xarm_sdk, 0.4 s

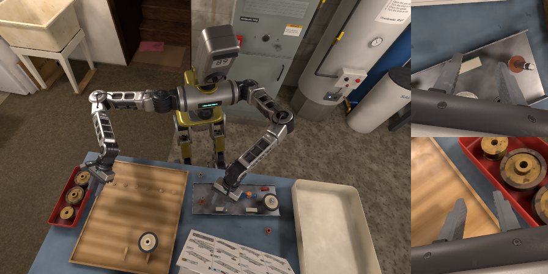R 360 -579 81, 47 -53 -71, -75 -67 0, 38. L 543 -52 90, 29 -32 -90, -73 -68 1, 48. Base. Camera 776 -221 1014, -53 17 -83, 23 97 5
right.set_servo_cartesian([360.0, -578.9, 81.0, 179.8, -45.0, -48.0])
right.set_gripper_position(297)
left.set_servo_cartesian([543.0, -52.4, 89.8, 179.7, -25.2, -46.9])
left.set_gripper_position(368)
base.move(0.0, 0.0, 0.0)

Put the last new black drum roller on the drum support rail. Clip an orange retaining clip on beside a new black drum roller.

right.set_servo_cartesian([440.0, -520.5, 80.3, 180.2, -45.2, -35.7])
left.set_servo_cartesian([603.5, 32.0, 71.4, 179.9, -24.9, -34.2])
